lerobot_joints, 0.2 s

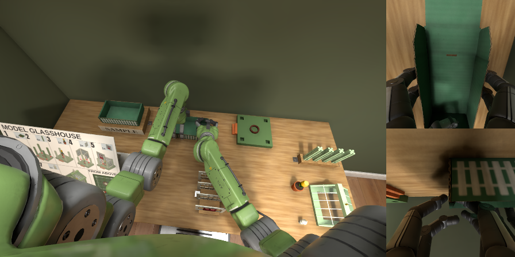R joints -36 -10 15 89 127 60 121, 552 1 830, 82 2 -57, -3 100 0, 10, tips 19 -13 147, 18 14 146, -18 29 147, -18 8 130. L joints -8 2 40 56 42 -122 -129, 530 134 807, 0 0 -100, 100 1 0, 105, tips 18 61 146, 18 -60 146, -18 -60 146, -18 61 146. Torso joints 732. Base. Head 8 60. Camera 99 10 1561, 49 7 -87, 14 -99 0
{"right_j1.pos": -36.2, "right_j2.pos": -10.2, "right_j3.pos": 15.1, "right_j4.pos": 89.3, "right_j5.pos": 126.8, "right_j6.pos": 59.7, "right_j7.pos": 120.9, "right_grip.pos": 8, "right_thumb_x.pos": 18.8, "right_thumb_y.pos": -12.9, "right_thumb_z.pos": 147.2, "right_index_x.pos": 18.4, "right_index_y.pos": 13.6, "right_index_z.pos": 145.6, "right_middle_x.pos": -18.4, "right_middle_y.pos": 29.3, "right_middle_z.pos": 146.8, "right_ring_x.pos": -18.4, "right_ring_y.pos": 8.3, "right_ring_z.pos": 130.1, "left_j1.pos": -8.2, "left_j2.pos": 2.3, "left_j3.pos": 39.8, "left_j4.pos": 56.5, "left_j5.pos": 42.1, "left_j6.pos": -122.2, "left_j7.pos": -129.1, "left_grip.pos": 83, "left_thumb_x.pos": 17.8, "left_thumb_y.pos": 60.5, "left_thumb_z.pos": 146.0, "left_index_x.pos": 18.4, "left_index_y.pos": -60.1, "left_index_z.pos": 146.1, "left_middle_x.pos": -18.4, "left_middle_y.pos": -60.0, "left_middle_z.pos": 146.5, "left_ring_x.pos": -18.4, "left_ring_y.pos": 60.9, "left_ring_z.pos": 146.4, "t1.pos": 731.6, "forward.pos": 0.0, "left.pos": 0.0, "turn_left.pos": 0.0, "pan.pos": 8.0, "tilt.pos": 60.0}

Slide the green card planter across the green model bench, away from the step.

{"right_j1.pos": -36.2, "right_j2.pos": -10.1, "right_j3.pos": 15.1, "right_j4.pos": 89.2, "right_j5.pos": 126.8, "right_j6.pos": 59.7, "right_j7.pos": 121.0, "right_grip.pos": 8, "right_thumb_x.pos": 18.8, "right_thumb_y.pos": -13.6, "right_thumb_z.pos": 147.1, "right_index_x.pos": 18.4, "right_index_y.pos": 12.7, "right_index_z.pos": 146.4, "right_middle_x.pos": -18.4, "right_middle_y.pos": 29.4, "right_middle_z.pos": 146.7, "right_ring_x.pos": -18.4, "right_ring_y.pos": 7.5, "right_ring_z.pos": 130.2, "left_j1.pos": -8.2, "left_j2.pos": 2.3, "left_j3.pos": 39.8, "left_j4.pos": 56.5, "left_j5.pos": 42.0, "left_j6.pos": -122.2, "left_j7.pos": -129.2, "left_grip.pos": 83, "left_thumb_x.pos": 17.8, "left_thumb_y.pos": 60.5, "left_thumb_z.pos": 147.0, "left_index_x.pos": 18.4, "left_index_y.pos": -60.2, "left_index_z.pos": 146.0, "left_middle_x.pos": -18.4, "left_middle_y.pos": -59.0, "left_middle_z.pos": 146.6, "left_ring_x.pos": -18.4, "left_ring_y.pos": 60.4, "left_ring_z.pos": 146.2, "t1.pos": 731.6, "forward.pos": 0.1, "left.pos": 0.0, "turn_left.pos": 0.0, "pan.pos": 8.0, "tilt.pos": 59.9}
